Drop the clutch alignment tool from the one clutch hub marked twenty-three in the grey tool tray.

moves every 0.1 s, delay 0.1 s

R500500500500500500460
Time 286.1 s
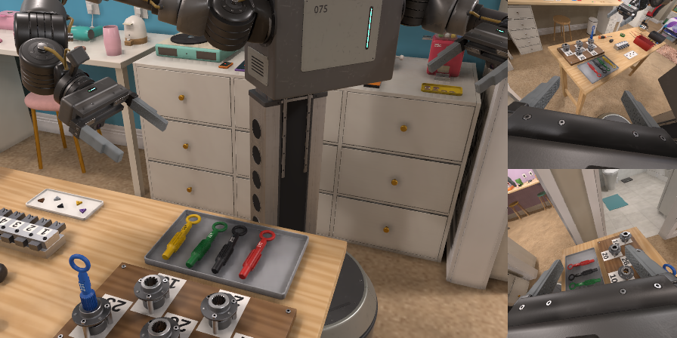C529 R450584423581546463457502410110e390527513 L586569459419547465460499592110e678569522

R497504497500504501460
R491512491500511501460
R485522483501521502462
R479530477502528503500
R476534473502533504500
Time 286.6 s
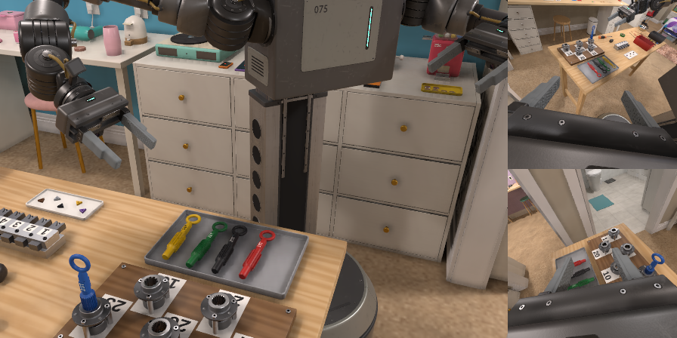C529 R445591417568549445437502423060e389529514 L586569459419547465460499592110e678569522

R475536473503534504500
R475536471503535503500
R475536471504535503500
R479533472503532503500
R484528475503528502500
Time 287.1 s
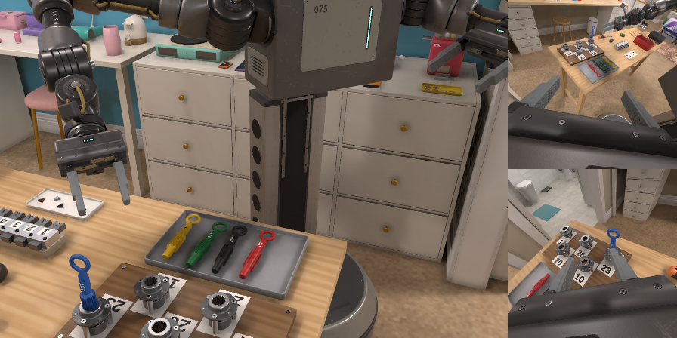C529 R433608403527555421405501469060e388536505 L586569459419547465460499592110e678569522

R489522479502523502500
R493515484502518501500
R496509490501511501500
hold
hold
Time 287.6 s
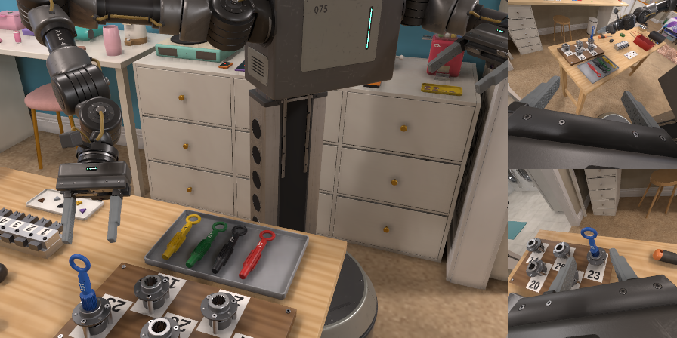C529 R429616396505557418400500494060e389541494 L586569459419547465460499592110e678569522

R500499500500501500500
hold
hold
R501506492
R502513484
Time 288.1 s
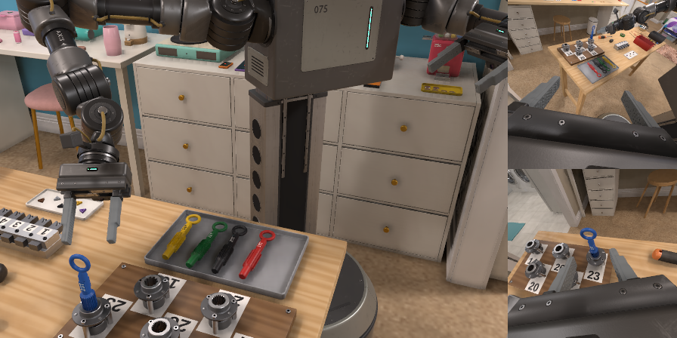C529 R429616395504557418400500495060e389542493 L586569459419547465460499592110e678569522

R502519476501499500500
R502520473
R502517475
R502514480
R501509487
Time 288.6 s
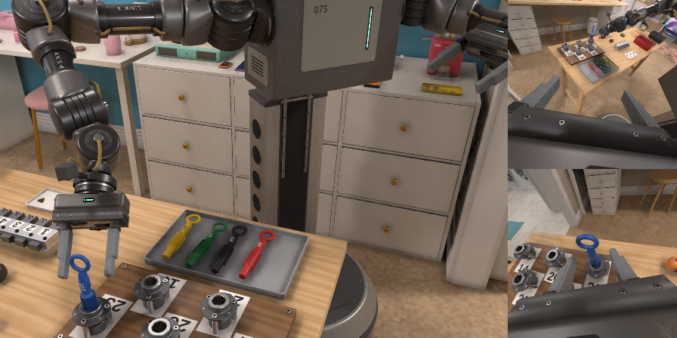C529 R430625383505558419400500494060e392549482 L586569459419547465460499592110e678569522

R501506491
R500503496
hold
hold
R500500501500500500460
R500500500500500500460
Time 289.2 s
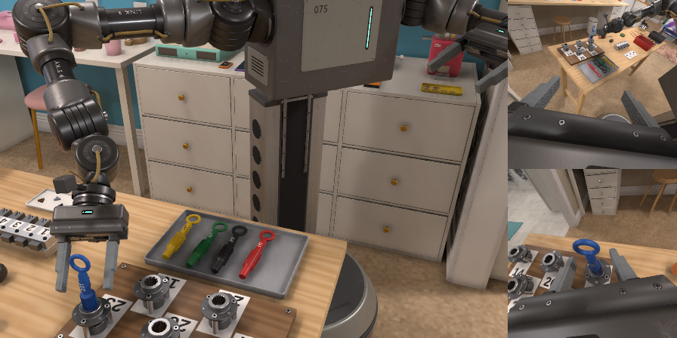C529 R430626381505558419400500494060e393551480 L586569459419547465460499592110e678569522

R500500500500500500460
R500500500500500500460
R500500500500500500469
hold
hold
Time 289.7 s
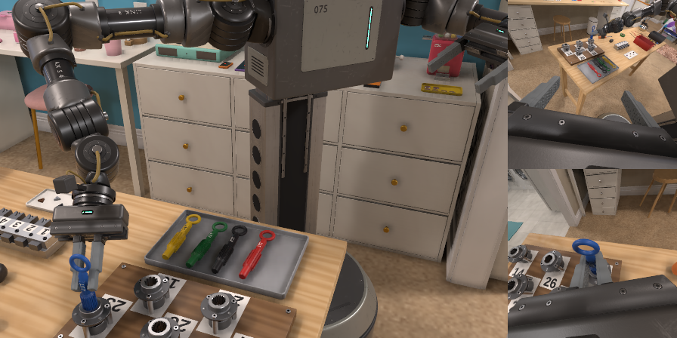C529 R430626381505558419400500494013e393551480 L586569459419547465460499592110e678569522

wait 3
R500496500
R500491500
R500484500
R500479501
R500474501
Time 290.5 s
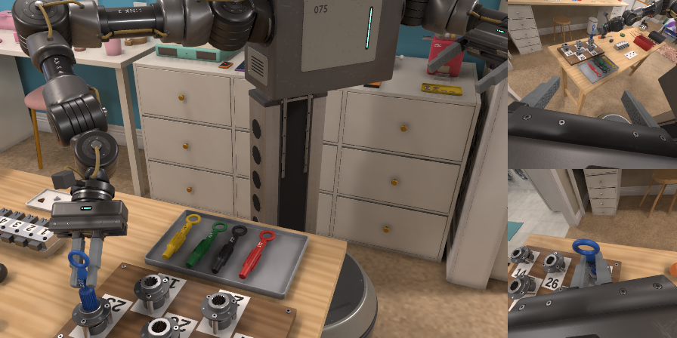C529 R430623381505558419400500494013e392549482 L586569459419547465460499592110e678569522

R500472500
R500473500e497497509
R500476500
R500484500
hold
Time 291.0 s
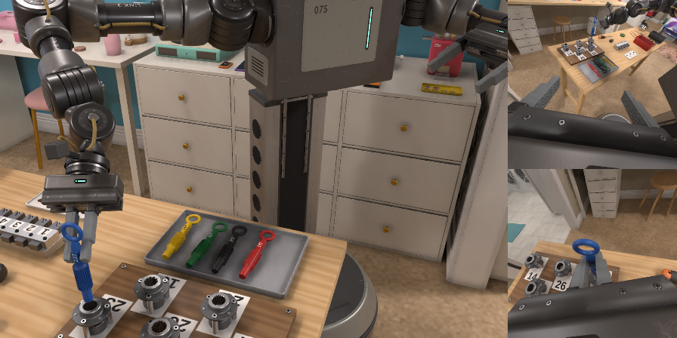C529 R430610381505558419400500494013e391547486 L586569459419547465460499592110e678569522

hold
hold
R511499504502498493500
R523498509505495485500
R538498516510492476500
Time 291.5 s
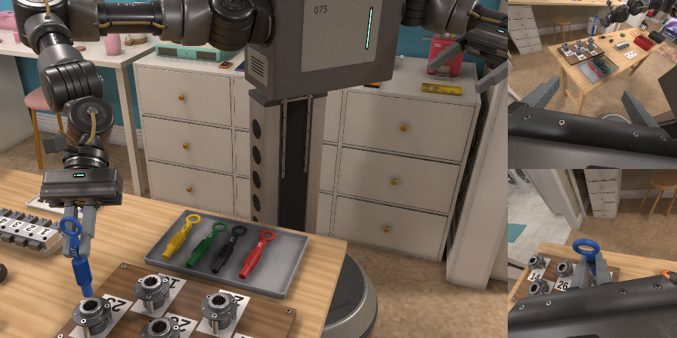C529 R433609382510559420400506492013e391546487 L586569459419547465460499592110e678569522

R547499521515489471500
R554499524521489470500
R556500526526489471500
R557503528531489475500
R557505529534489480500
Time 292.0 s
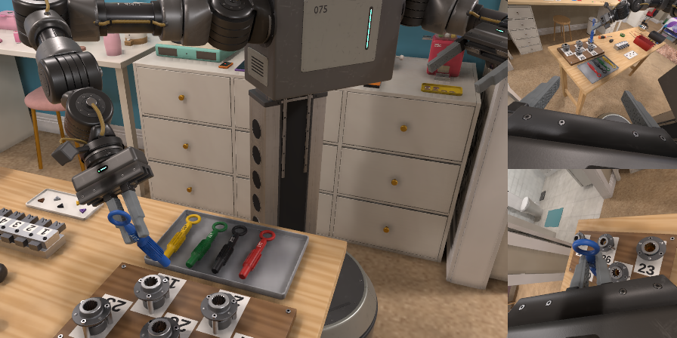C529 R456609393551566445416553488013e392548483 L586569459419547465460499592110e678569522

R556507530536490486500
R555508530538491492500
R555512531539492499500e535526442
R555515532539493505500
R552520531536494511500
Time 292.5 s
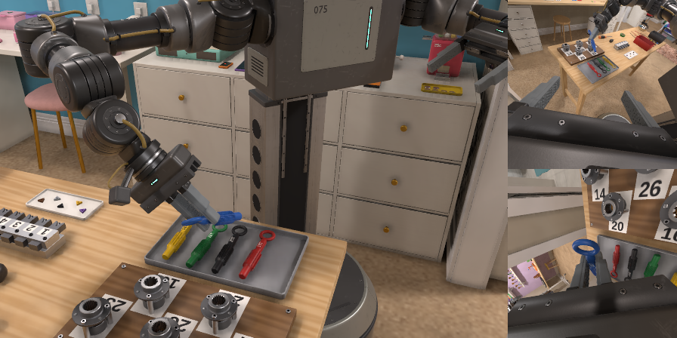C529 R483614407567574499427566516013e405559458 L586569459419547465460499592110e678569522

R549526530534494517500e564515436
R543533527529495522500e569504440
R537539523524495526500e574497447
R525542517517496526500e569495458
R515540511512497524500e562495470
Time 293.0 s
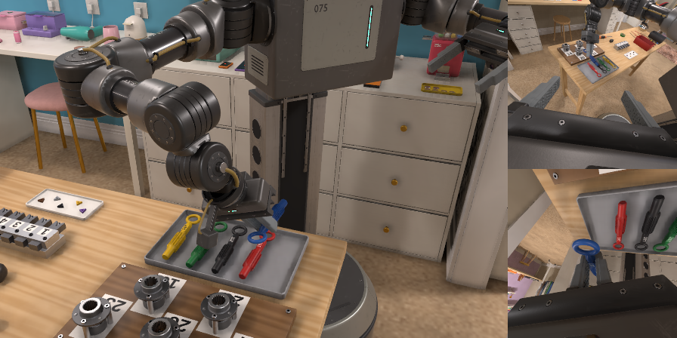C529 R505629420540581543410526535013e438562431 L586569459419547465460499592110e678569522

R505532506506499518500e543495481
R501525503503499513500e532497488
R499513501501500507500e516497495
R499505500500500503500
hold
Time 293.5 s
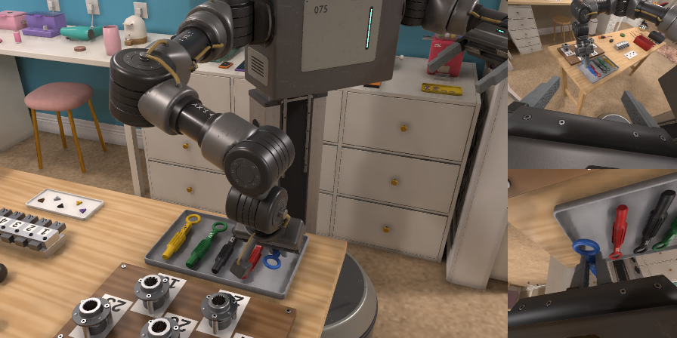C529 R507642422519584551406500535013e452561425 L586569459419547465460499592110e678569522

hold
R499509502e500501500
R499517503500499500500e503502500
R499520504e504502499
R499516502e503503499
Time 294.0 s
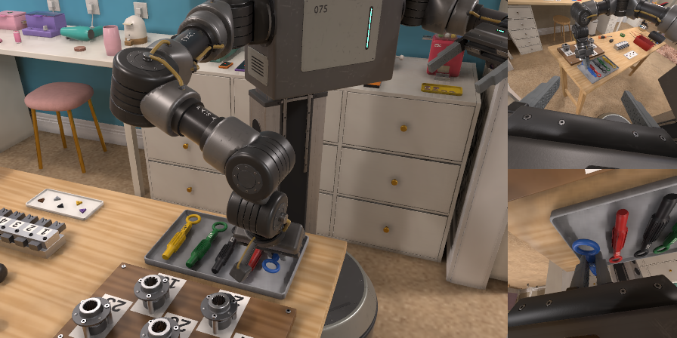C529 R507646423518584551406500534013e453561425 L586569459419547465460499592110e678569522

R499511501e501502501
R500507500e502500500
R500503500e501499500
Re501498499
R500500500
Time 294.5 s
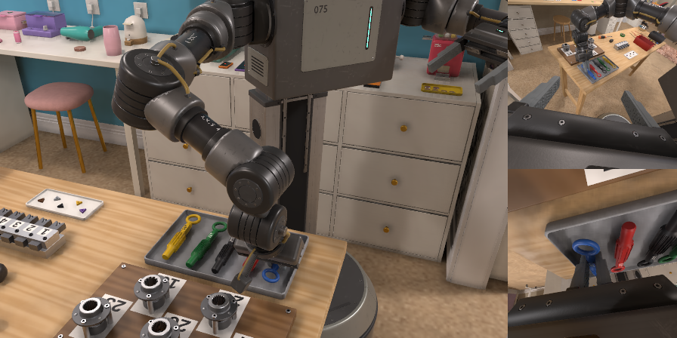C529 R506650423518584551406500534013e453561425 L586569459419547465460499592110e678569522

hold
hold
R500500500500500500520
hold
hold
hold
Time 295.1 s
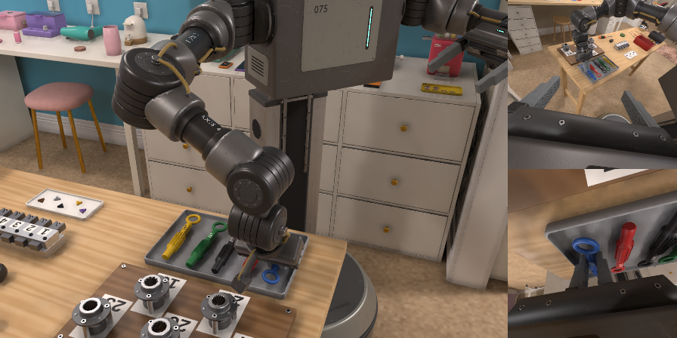C529 R506650423518584551406500534022e454561425 L586569459419547465460499592110e678569522

hold
hold
R500495500
R500486500
R500474500
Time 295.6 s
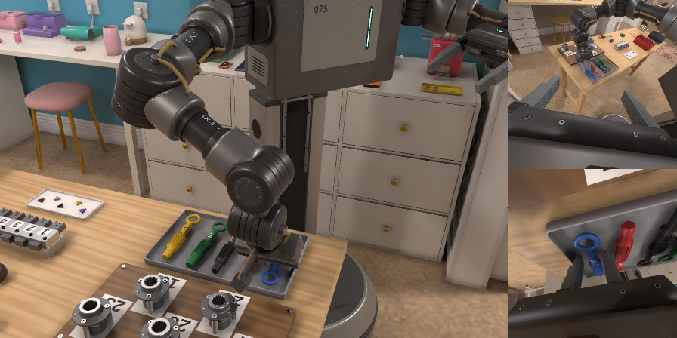C529 R506648423518584551406500534033e453560425 L586569459419547465460499592110e678569522

R500463501e493473501
R500456501500500500518e493464502
R500454501e494462503
R500458500500500500540e496468504
R500464500500500500540e499471504
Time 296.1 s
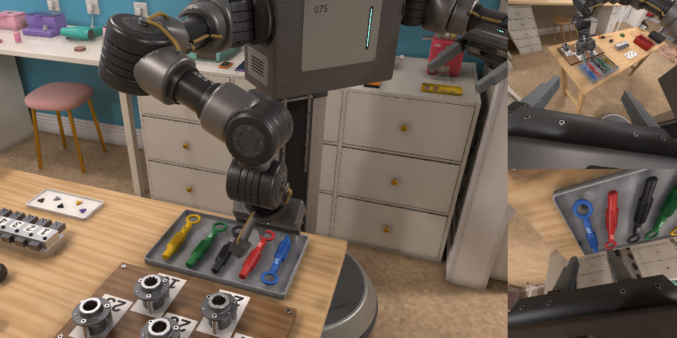C529 R506628423518584551406500534064e450545426 L586569459419547465460499592110e678569522

R500474500500499500540e501478503
R500486500501499500532e500486502
R500496501501500500500
hold
hold
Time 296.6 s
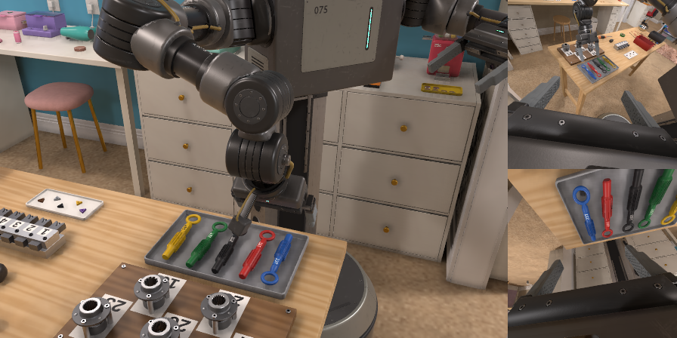C529 R507621423518584551406500534110e450539427 L586569459419547465460499592110e678569522

hold
hold
R500500500
hold
hold
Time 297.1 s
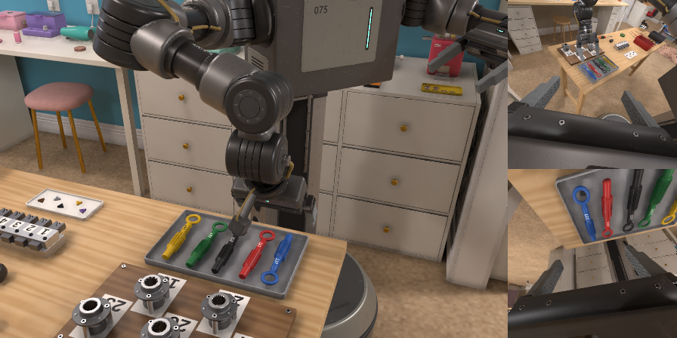C529 R506622423518584551406500534110e450539427 L586569459419547465460499592110e678569522

hold
hold
hold
hold
hold
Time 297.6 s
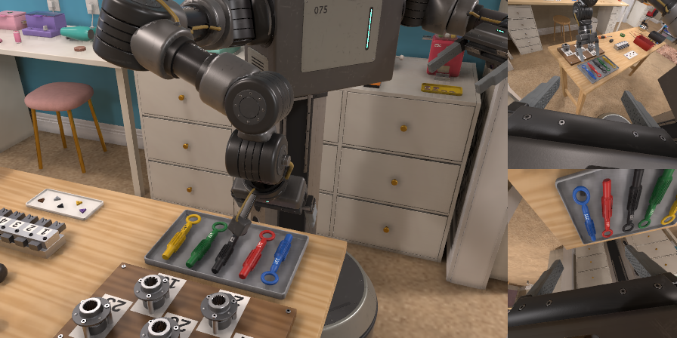C529 R506622423518584551406500534110e450539427 L586569459419547465460499592110e678569522

done
